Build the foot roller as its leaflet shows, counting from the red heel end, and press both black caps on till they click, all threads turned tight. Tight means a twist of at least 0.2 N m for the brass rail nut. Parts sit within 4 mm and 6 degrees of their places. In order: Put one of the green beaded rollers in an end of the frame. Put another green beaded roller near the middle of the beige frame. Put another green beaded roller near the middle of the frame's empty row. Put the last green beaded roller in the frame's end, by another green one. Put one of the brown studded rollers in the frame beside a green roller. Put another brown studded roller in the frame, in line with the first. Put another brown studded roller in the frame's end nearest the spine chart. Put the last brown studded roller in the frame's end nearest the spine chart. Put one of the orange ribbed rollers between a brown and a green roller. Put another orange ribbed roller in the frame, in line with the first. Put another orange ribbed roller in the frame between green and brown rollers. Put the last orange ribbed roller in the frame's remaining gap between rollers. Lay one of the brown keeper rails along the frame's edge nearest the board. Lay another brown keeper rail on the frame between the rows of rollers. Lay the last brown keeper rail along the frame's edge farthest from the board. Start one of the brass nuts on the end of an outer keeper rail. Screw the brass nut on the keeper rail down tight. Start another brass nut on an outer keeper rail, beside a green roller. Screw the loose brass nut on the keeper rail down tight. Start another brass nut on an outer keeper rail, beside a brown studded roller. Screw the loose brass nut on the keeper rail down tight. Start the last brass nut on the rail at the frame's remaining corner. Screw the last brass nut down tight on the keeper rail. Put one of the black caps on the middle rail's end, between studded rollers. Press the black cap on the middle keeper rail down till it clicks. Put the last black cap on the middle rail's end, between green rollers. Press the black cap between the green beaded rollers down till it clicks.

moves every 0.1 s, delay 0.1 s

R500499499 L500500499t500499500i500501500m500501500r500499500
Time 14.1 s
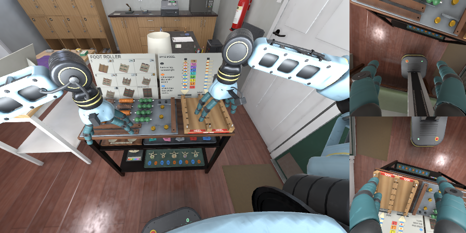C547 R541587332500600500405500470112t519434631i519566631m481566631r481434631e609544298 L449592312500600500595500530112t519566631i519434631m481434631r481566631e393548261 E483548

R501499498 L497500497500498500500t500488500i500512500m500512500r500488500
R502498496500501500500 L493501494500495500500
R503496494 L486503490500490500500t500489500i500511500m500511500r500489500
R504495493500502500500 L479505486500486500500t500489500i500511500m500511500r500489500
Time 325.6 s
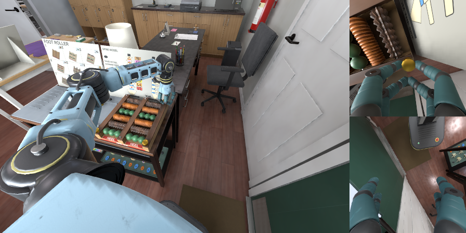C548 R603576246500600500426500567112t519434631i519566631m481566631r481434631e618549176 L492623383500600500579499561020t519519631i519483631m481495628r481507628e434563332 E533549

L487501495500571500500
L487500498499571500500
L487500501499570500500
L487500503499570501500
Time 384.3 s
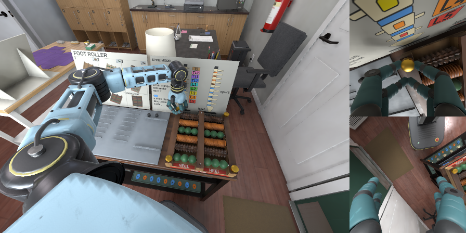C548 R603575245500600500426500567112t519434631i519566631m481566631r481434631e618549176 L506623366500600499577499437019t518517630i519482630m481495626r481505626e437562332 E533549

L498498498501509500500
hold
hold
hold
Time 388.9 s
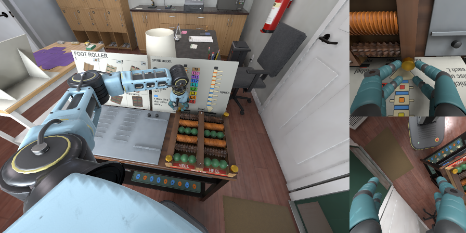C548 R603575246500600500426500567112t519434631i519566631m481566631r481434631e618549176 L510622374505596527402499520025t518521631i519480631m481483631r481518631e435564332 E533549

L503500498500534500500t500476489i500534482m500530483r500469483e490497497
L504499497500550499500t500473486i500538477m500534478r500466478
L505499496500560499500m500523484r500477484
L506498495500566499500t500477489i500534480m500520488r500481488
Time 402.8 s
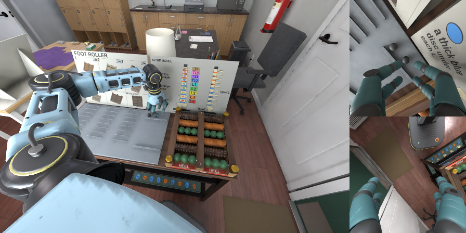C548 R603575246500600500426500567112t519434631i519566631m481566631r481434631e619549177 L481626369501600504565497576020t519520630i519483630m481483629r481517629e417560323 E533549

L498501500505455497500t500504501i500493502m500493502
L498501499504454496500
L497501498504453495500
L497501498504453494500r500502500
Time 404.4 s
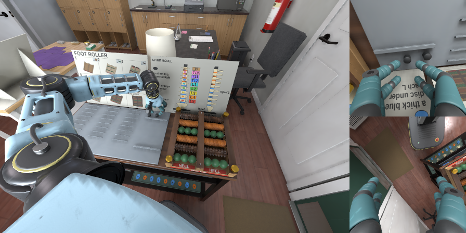C548 R603575246500600500426500567112t519434631i519566631m481566631r481434631e619549177 L479630374502597522402498519029t519523631i519478631m481478631r481522631e414561321 E533549

L499511501
L499508500
hold
L500502499
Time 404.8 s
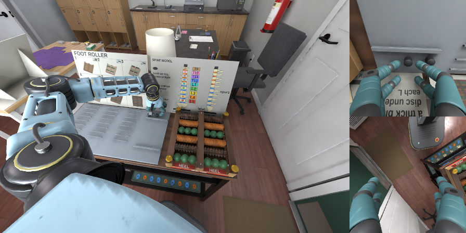C548 R603575246500600500426500567112t519434631i519566631m481566631r481434631e619549177 L478633374502597522401499512029t519523631i519478631m481478631r481522631e415562321 E533549

hold
hold
hold
Lt500494500i500506500m500506500r500494500
Lt500497500i500502500m500502500r500498500
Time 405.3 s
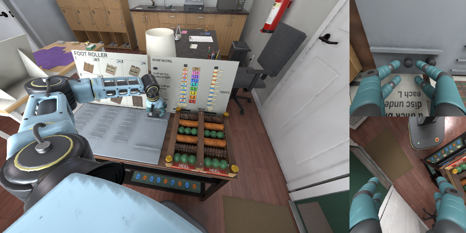C548 R603575246500600500426500567112t519434631i519566631m481566631r481434631e619549177 L478634374502597523401499512029t519523631i519478631m481478631r481522631e415562321 E533549

Lt500496499i500508498m500507498r500493498
Lt500495500i500505500m500505500r500495500
Lt500496500
Lt500497501i500503501m500503501r500497501
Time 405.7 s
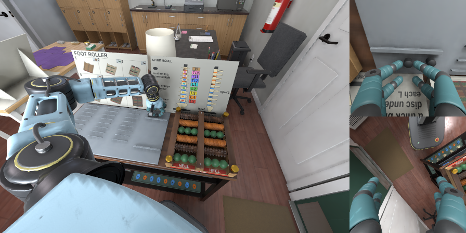C548 R603575246500600500426500567112t519434631i519566631m481566631r481434631e619549177 L479634374502597523401499512016t519517631i519484631m481484630r481516630e415562321 E533549

Lt500502500i500499500m500504500r500496500
Lt500497499i500505498m500504499r500496499
Lt500493498i500510496m500508497r500493497
Lt500491497i500514495m500510495r500490495
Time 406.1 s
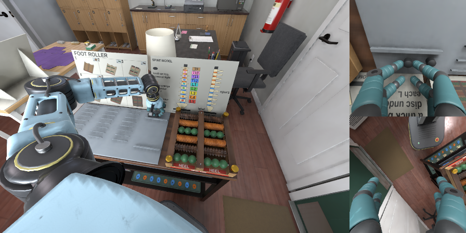C548 R603575246500600500426500567112t519434631i519566631m481566631r481434631e619549177 L478633374502597523401499512014t519515631i519485631m481489630r481511630e415562321 E533549

L500497499
L500488499t500491497i500514495m500506497r500494497
L501475499
L507460498
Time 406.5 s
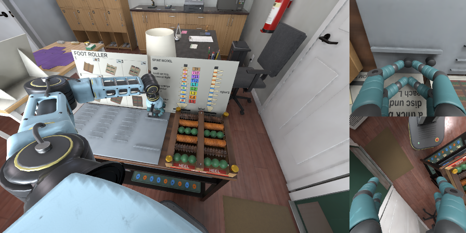C548 R603575246500600500426500567112t519434631i519566631m481566631r481434631e619549177 L479631374502597523401499512013t519515631i519486631m481494628r481507628e414561321 E533549

L514451496500502500500
L521458495500514500500
L526472494500528500500
L532486492500540500500e512496509
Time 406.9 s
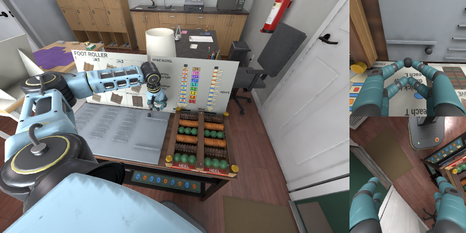C548 R603575246500600500426500567112t519434631i519566631m481566631r481434631e619549177 L484617373504597523402499520013t519514631i519486631m481494628r481507628e416560322 E533549

L538493491500546500500
L542496490500549500500
L546498490500549500500
L548499489500550499500
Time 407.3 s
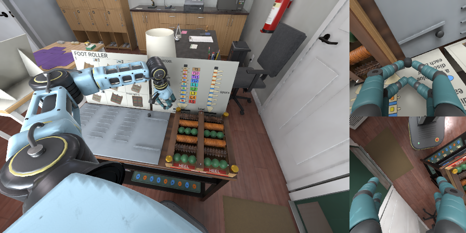C548 R603575246500600500426500567112t519434631i519566631m481566631r481434631e619549177 L499615370516597516431499572013t519514631i519486631m481494628r481507628e422560327 E533549

L549500489500549499500
L549500489500549499500
L550499489500549500500
L549499489500550500500e546502514
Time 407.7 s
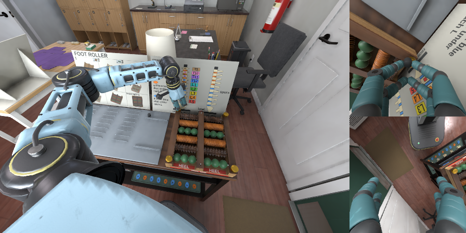C548 R603575246500600500426500567112t519434631i519566631m481566631r481434631e619549176 L516615366522598504482500598013t519514631i519486631m481494628r481507628e434561332 E533549

L550499489500550499500e550501512
L549499489500549499500e553502509
L548499489501548499500e556502506
L544499489501543499500e553502502
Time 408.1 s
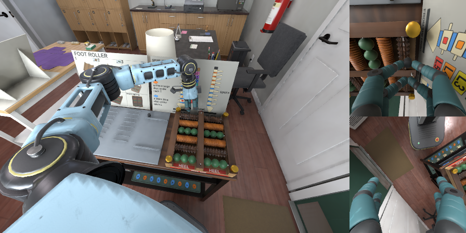C548 R603575246500600500426500567112t519434631i519566631m481566631r481434631e618549176 L533615363520597491539501592013t519514631i519486631m481494628r481507628e452562336 E533549

L537499491501537499500e547500499
L527499493501527499500
L517500495501518499500
L509499497
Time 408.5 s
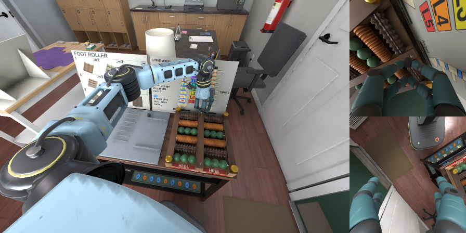C548 R603575246500600500426500567112t519434631i519566631m481566631r481434631e618549176 L543615360516597484569500572013t519514631i519486631m481494628r481507628e465562335 E533549

L504499499500504499500
hold
hold
hold
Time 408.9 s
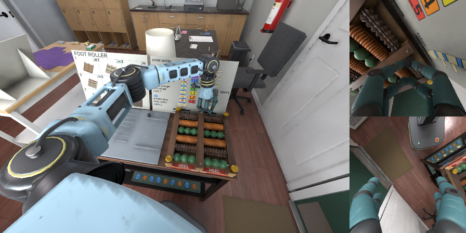C548 R603575246500600500426500567112t519434631i519566631m481566631r481434631e618549176 L545615360516597484572500570013t519514631i519486631m481494628r481507628e467562335 E533549

hold
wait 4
L496505501
L494510503
L493511504
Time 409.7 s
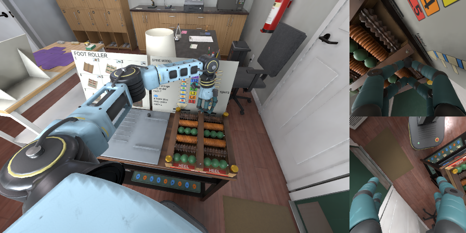C548 R603575246500600500426500567112t519434631i519566631m481566631r481434631e618549176 L544616361516597484572500570013t519514631i519486631m481494628r481507628e466562335 E533549

L494509504
L495507502
L497506501
L498507500
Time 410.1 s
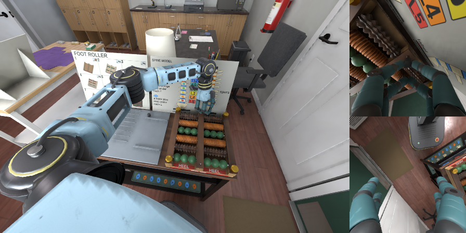C548 R603575246500600500426500567112t519434631i519566631m481566631r481434631e618549176 L542620362516597484572500570013t519514631i519486631m481494628r481507628e465564335 E533549

L499508500
hold
L499504499
hold
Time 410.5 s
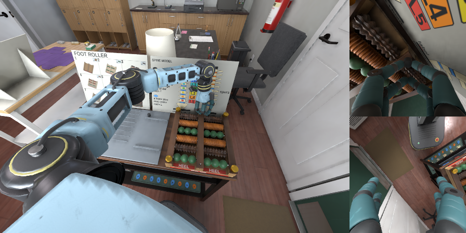C548 R603575246500600500426500567112t519434631i519566631m481566631r481434631e618549176 L542622362516597484572500570013t519514631i519486631m481494628r481507628e465565335 E533549

hold
hold
Lt500496498i500507497m500502499r500498499
Lt500499500i500499500m500499500r500499500
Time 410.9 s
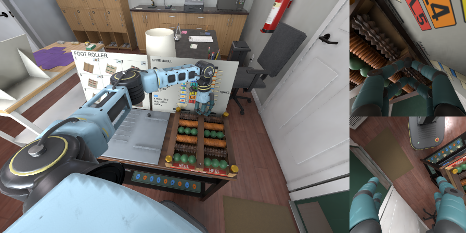C548 R603575246500600500426500567112t519434631i519566631m481566631r481434631e618549176 L542622362516597484572499570013t519515631i519486631m481494628r481507628e465565335 E533549

Lt500502500i500498500m500498500r500502500
L499499499501500501500t500504500i500496500m500496500r500504500
L500498499503500503500t500504500i500496500m500496500r500505500
L500496499506500505500t500503500
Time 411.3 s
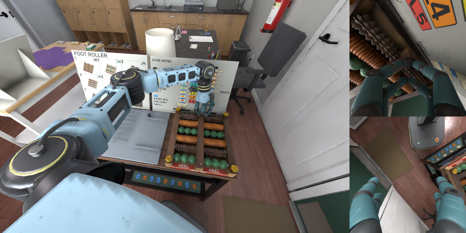C548 R603575246500600500426500567112t519434631i519566631m481566631r481434631e618549176 L542622362515598485572500570020t519518631i519482631m481490628r481510628e466564335 E533549

L501493499508501507500m500494502r500506502
L501490499509501509500m500493502r500507502
L501492499510500510500m500493502r500507502
L500495499509500509500m500495502r500505502
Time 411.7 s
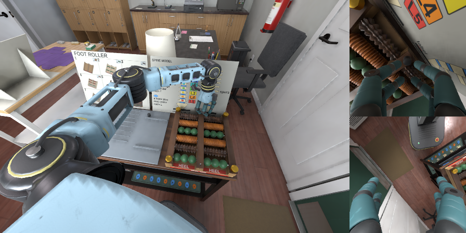C548 R603575246500600500426500567112t519434631i519566631m481566631r481434631e618549176 L543619362504600496572500569023t519520631i519480631m481483630r481517630e469561335 E533549

L500498498507500506500
L499499499m500498501r500502501
hold
Lm500499500
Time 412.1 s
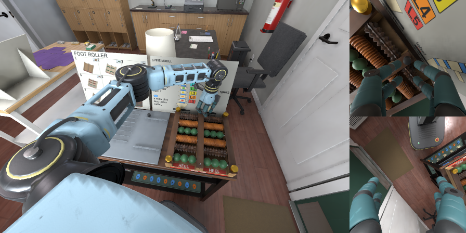C548 R603575246500600500426500567112t519434631i519566631m481566631r481434631e618549176 L543619362500600501572499569023t519520631i519480631m481480631r481520631e471560334 E533549

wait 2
Lt500496500i500505500m500505500r500495500
hold
Lt500496500i500505500m500505500r500495500
Lt500496500i500505500m500505500r500495500
L499499499500499500500t500496500i500505500m500505500r500495500
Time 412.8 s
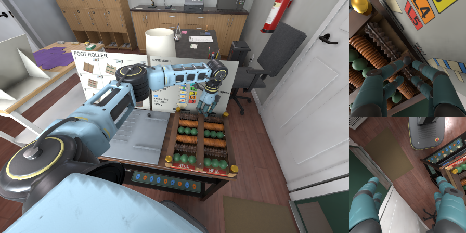C548 R603575246500600500426500567112t519434631i519566631m481566631r481434631e618549176 L543619362500600501572499569013t519515631i519485631m481486631r481514631e471560334 E533549

Lt500496500i500505500m500505500r500495500
L499501499500500500500t500499500i500501500m500501500r500499500
L499504500t500493497i500511495m500511495r500489495
L499507500t500498500i500501500m500501500r500499500
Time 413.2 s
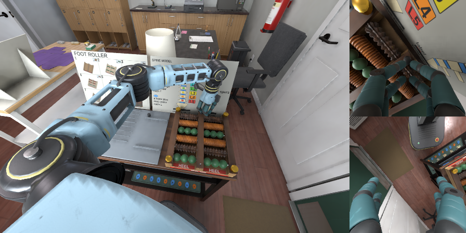C548 R603575246500600500426500567112t519434631i519566631m481566631r481434631e618549176 L543619362500600501572499570006t519512631i519489631m481489631r481510631e471560334 E533549

L499508500t500494498i500510496m500510496r500490496
L498508499t500493497i500512494m500513494r500487494
L499510500t500497499i500506498m500507497r500493497
Lt500499499i500503499m500504498r500496498
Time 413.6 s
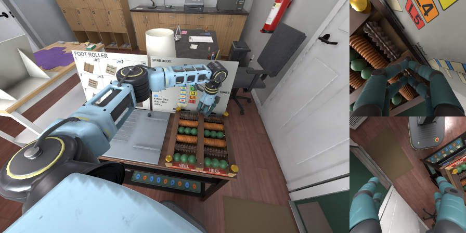C548 R603575246500600500426500567112t519434631i519566631m481566631r481434631e619549177 L543621362500600501572499570000t519507629i519495628m481494629r481506629e471561335 E533549

L500509501
Lt500499500
hold
hold
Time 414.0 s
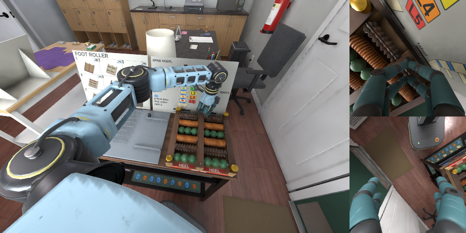C548 R603575246500600500426500567112t519434631i519566631m481566631r481434631e619549178 L543621362500600502572499570000t519507629i519494628m481494629r481506629e472561335 E533549

L499505500t500501501i500502501m500502499r500498499
L499501500t500506501i500495502m500496500r500504500
L499499500t500511502i500488503m500489501r500511501
Lt500512501i500485503m500487501r500513501
L499498500t500508501i500486503
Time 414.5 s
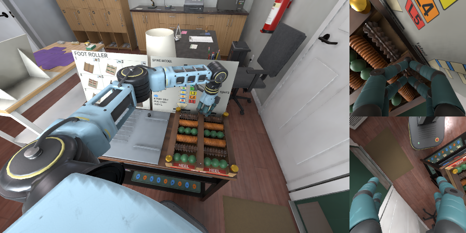C548 R603575246500600500426500567112t519434631i519566631m481566631r481434631e618549177 L543621362500600501572500570010t519515631i519489629m481488630r481512630e471561334 E533549

L498498499i500492501m500494501r500506501
L498500499i500497500
L499504499
L499507500i500501500
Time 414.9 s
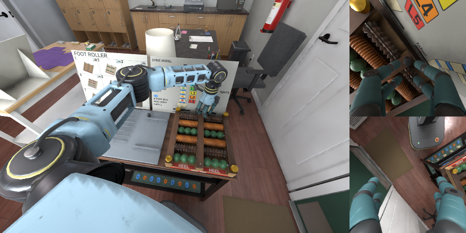C548 R603575246500600500426500567112t519434631i519566631m481566631r481434631e618549176 L543621362500600501572499570025t519520631i519479631m481480631r481520631e471561334 E533549

L499508500
hold
L499503499
hold
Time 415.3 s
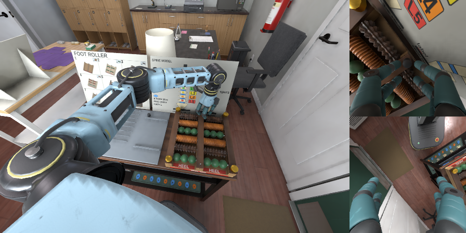C548 R603575246500600500426500567112t519434631i519566631m481566631r481434631e618549176 L543623362500600501572500570025t519520631i519479631m481480631r481520631e471562334 E533549

hold
hold
Lt500495500i500505500m500505500r500495500
hold
Lt500495500i500505500m500505500r500495500
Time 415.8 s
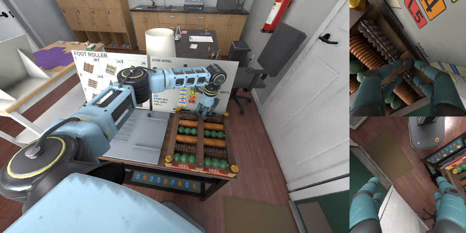C548 R603575246500600500426500567112t519434631i519566631m481566631r481434631e618549176 L543623362500600501572500570018t519517631i519482631m481483631r481517631e471562334 E533549

hold
Lt500493497i500512495m500512495r500488495
Lt500483492i500526487m500525487r500475487
Lt500478488i500534479m500532480r500468480
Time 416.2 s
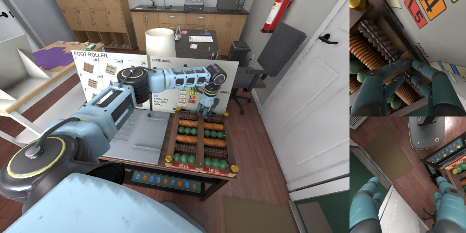C548 R603575246500600500426500567112t519434631i519566631m481566631r481434631e618549176 L543624362500600501572500570012t519514630i519485631m481494627r481506628e471562334 E533549

Lt500480490i500532481m500522486r500478486
L498498500i500532481
L498496500t500486494i500525487m500514492r500485492
Lt500492498i500516494m500506498r500494498
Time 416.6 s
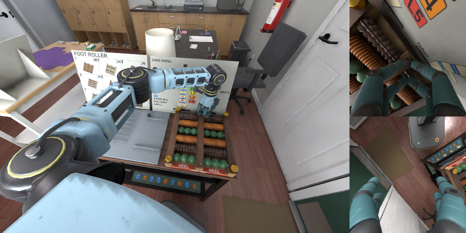C548 R603575246500600500426500567112t519434631i519566631m481566631r481434631e618549176 L543624362500600500572500570011t518513629i519485630m481495627r481505627e471562334 E533549

Lt500490496i500519492m500508496r500492496
Lt500488495i500522490m500511494r500488494
Lt500486494i500524489m500513493r500486493
Lt500485493i500526487m500515492r500485492
Lt500484493i500527486m500516491r500484491
hold
Li500526487m500515492r500485492
Lt500492497i500514494m500508496r500492496
Lt500501500i500501500m500500499r500501500
Lt500502500i500498500m500498500r500502500
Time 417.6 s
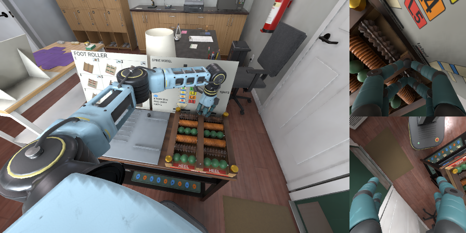C548 R603575246500600500426500567112t519434631i519566631m481566631r481434631e618549176 L543623362500600500572500570013t518513630i519485631m481494628r481506628e471562334 E533549

L499498499500501500500t500504500i500496500m500496500r500504500
Lt500507500i500494499m500491501r500509501
Lm500489502r500511502
L499493500i500497500m500490503r500511503
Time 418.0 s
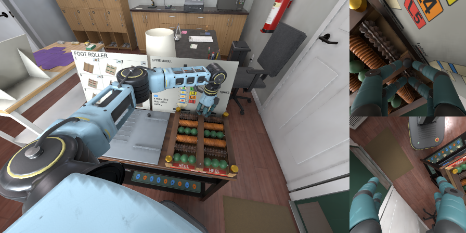C548 R603575246500600500426500567112t519434631i519566631m481566631r481434631e618549176 L543623362500600500572499569023t518519631i519480631m481488628r481512628e471562334 E533549

L499482500m500493502
L487477501r500505501
L468480502500501500500m500497501
L448488504500502500500
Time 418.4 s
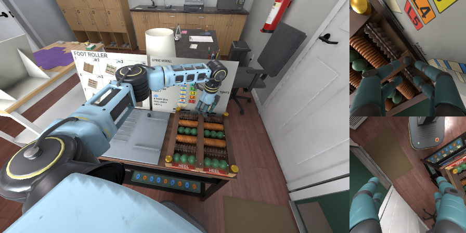C548 R603575246500600500426500567112t519434631i519566631m481566631r481434631e618549176 L541617362500600501572499569028t518522631i519478631m481480630r481521631e466559335 E533549

L435494506500504500500
L430498507499504500500
L429499506499504500500
L428500506499504501500
